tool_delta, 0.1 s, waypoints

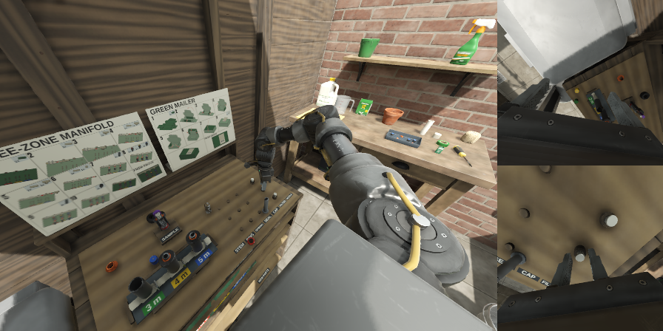R 77 639 608, 0 100 0, -12 0 99, 31. L -522 345 -22, 0 100 0, -7 0 100, 110. Base. Camera 691, 0 64 77, 100 0 0

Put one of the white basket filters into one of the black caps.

R500500499500500499481 L500499500 B500500500
